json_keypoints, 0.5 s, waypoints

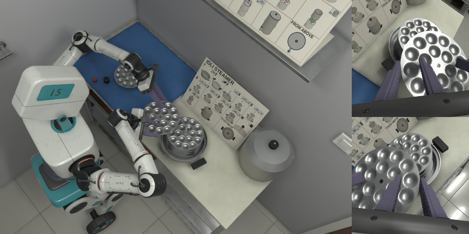R 406 -193 1075, 60 -20 -78, -65 -69 -33, 39. L 508 -87 1077, 25 -58 -77, -63 -70 33, 39. Base. Camera 55 -707 2394, 31 35 -88, 82 -57 6
{"right": {"points": [333.8, -169.8, 1168.2, 425.0, -172.9, 1084.8, 386.8, -213.4, 1065.4]}, "left": {"points": [478.1, -16.6, 1170.1, 489.0, -107.2, 1086.9, 526.3, -66.0, 1067.6]}, "base": [0.0, 0.0, 0.000]}

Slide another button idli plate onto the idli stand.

{"right": {"points": [330.6, -178.5, 1177.4, 422.7, -180.9, 1095.3, 385.7, -220.7, 1075.3]}, "left": {"points": [469.7, -32.1, 1178.2, 478.5, -123.2, 1095.5, 515.2, -84.1, 1076.0]}, "base": [0.1, 0.0, 0.000]}
